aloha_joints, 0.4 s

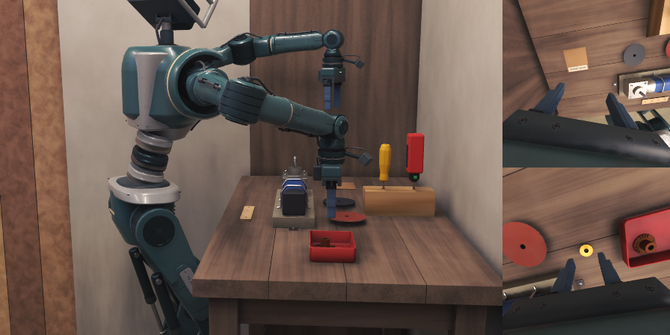R joints 107 100 -124 119 -101 76 -126, 297 -447 64, 1 0 -100, -53 -85 -1, 43. L joints 107 -4 -103 39 112 -94 -10, 582 2 279, 0 -1 -100, -78 -62 0, 78. Torso joints 434. Base. Camera -504 -1701 448, 42 89 -18, 91 -42 0
[1.870, -0.072, -1.804, 0.672, 1.957, -1.643, -0.175, 0.71, 1.865, 1.739, -2.169, 2.084, -1.771, 1.321, -2.198, 0.39, 0.434, 0.000, 0.000, 0.000]

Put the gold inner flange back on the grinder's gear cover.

[1.870, -0.072, -1.804, 0.672, 1.957, -1.643, -0.174, 0.71, 1.841, 1.727, -2.188, 2.073, -1.782, 1.276, -2.237, 0.39, 0.434, 0.000, 0.000, 0.000]
